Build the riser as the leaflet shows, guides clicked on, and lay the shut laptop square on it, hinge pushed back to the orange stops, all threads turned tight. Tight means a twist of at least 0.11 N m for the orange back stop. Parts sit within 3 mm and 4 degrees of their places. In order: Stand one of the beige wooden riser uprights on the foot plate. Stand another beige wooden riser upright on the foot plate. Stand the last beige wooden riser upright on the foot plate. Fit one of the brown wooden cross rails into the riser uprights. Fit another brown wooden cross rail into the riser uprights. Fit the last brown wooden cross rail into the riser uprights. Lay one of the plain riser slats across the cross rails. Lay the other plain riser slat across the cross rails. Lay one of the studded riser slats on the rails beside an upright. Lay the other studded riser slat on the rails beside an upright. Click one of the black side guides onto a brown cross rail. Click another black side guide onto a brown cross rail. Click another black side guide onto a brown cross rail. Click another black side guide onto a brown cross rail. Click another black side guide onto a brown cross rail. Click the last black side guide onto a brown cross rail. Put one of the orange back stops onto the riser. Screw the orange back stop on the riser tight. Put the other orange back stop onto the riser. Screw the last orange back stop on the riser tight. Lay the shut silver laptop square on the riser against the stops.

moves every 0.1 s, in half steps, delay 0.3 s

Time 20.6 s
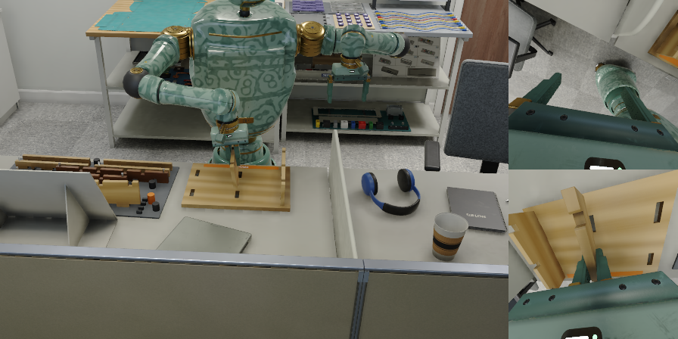C531 R490725625515599500401515504012e413666649 L580694684500600501401500487110e630660732

R498502501
hold
hold
R496504500
R493510499501500497500
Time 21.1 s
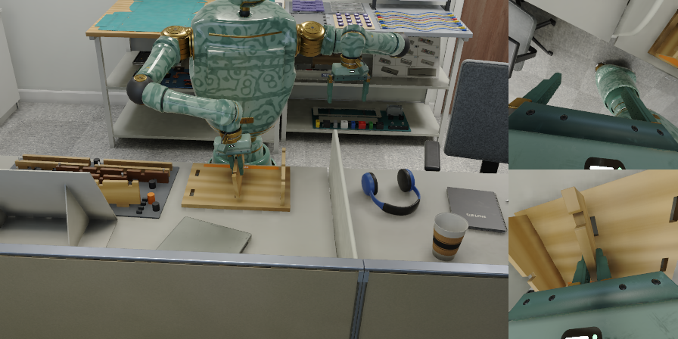C531 R490730625516599500401516505012e413670649 L580694684499600501401500487110e630660732

R494512501
R496508502
R498506501
R498504501
R496504502
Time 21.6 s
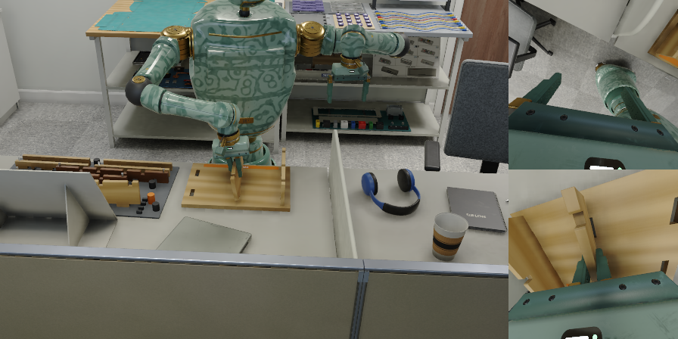C531 R489733625517599500402517505012e412671650 L580694684499600501401500487110e630660732

R492504502
R490504502
R490504502
R495502503501500506500
R498502501500500515500
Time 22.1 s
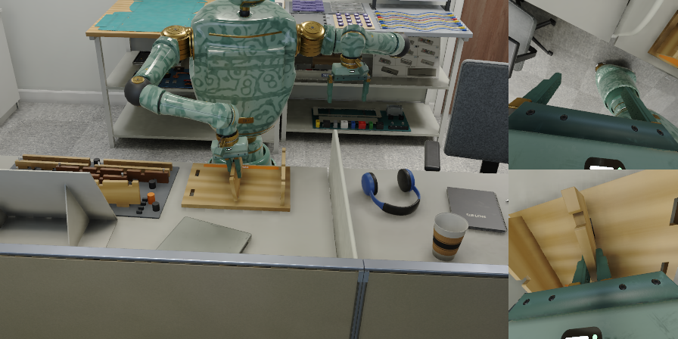C531 R488733625517598500402517505012e411672650 L580694684499600501401500487110e630660732

R501502502502500519500
R503504501502500519500
R503504501501500517500
R504506498500500515500
R502510499
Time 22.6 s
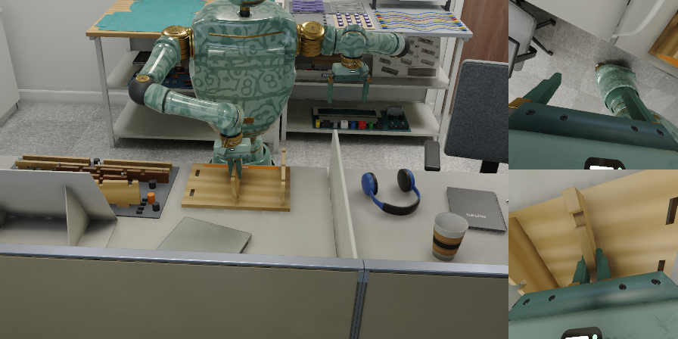C531 R489734625508600501400508505012e417669649 L580694684499600501401500487110e630660732

R500512500
hold
hold
hold
R498504501500500500514
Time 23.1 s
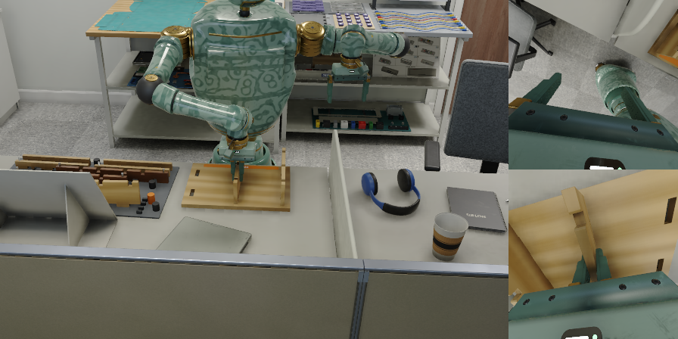C531 R490736625501600501400501505012e421669648 L580694684499600501401500487110e630660732

hold
hold
hold
R501484502
R500458500
R495434498500498500500
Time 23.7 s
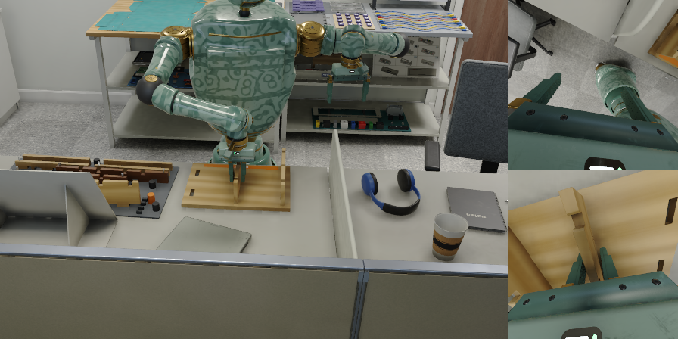C531 R490737625501600501400501505026e421669648 L580694684499600501401500487110e630660732

R483418497500494500500
R458430491501480502500
R424462482501464502500
R400488478502454499500
R390494476502450499500
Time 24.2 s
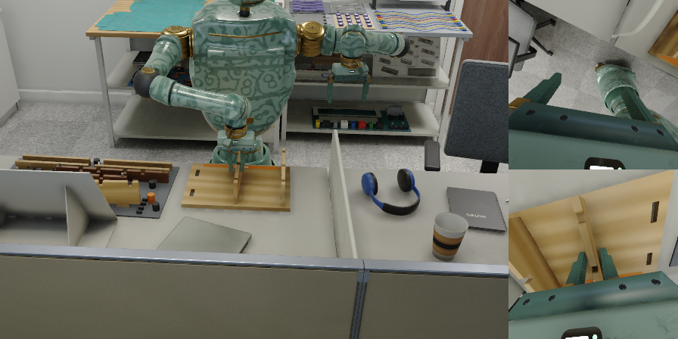C531 R487722624501600500400501501026e417659648 L580694684499600501401500487110e630660732

R390492476500448500500
R391492478500448500500
R390492476501448502500
R389492474501448502500
R389492474500446500500
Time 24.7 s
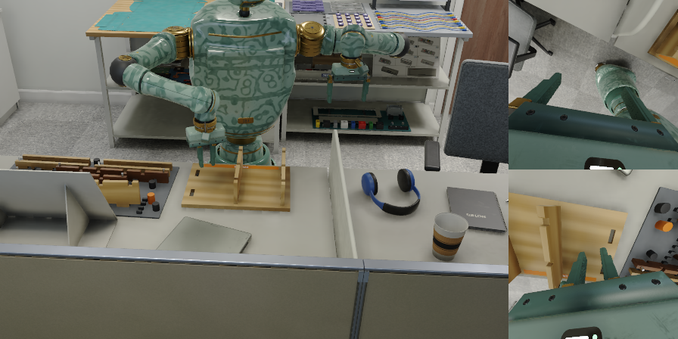C531 R460718617501600500409501458026e396654655 L580694684499600501401499487110e630660733

R390494476500446500500
R390492476500448500500
R390492476500448500500
R390492476500448500500
R390492476500448500500
